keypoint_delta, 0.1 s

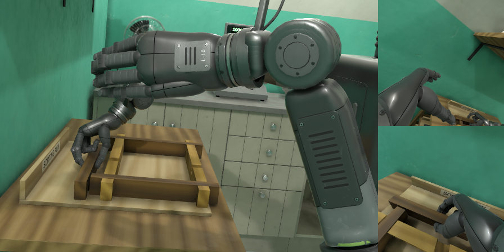R -214 359 1025, 4 92 -40, -100 0 -9, 21, tips 15 28 124, 23 64 125, 6 64 125, -10 40 64, -21 39 58. L -55 56 569, -41 33 85, 91 5 41, 96, tips 15 12 123, 21 -106 124, 4 -106 125, -13 -107 122, -28 -104 102. Base. Camera 406, 3 22 97, 99 -11 0

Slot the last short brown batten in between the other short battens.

R500495499484500499515500502t503527490i498486495m499487494r500500497l501501497 L500500500500500500500500500 B500500500
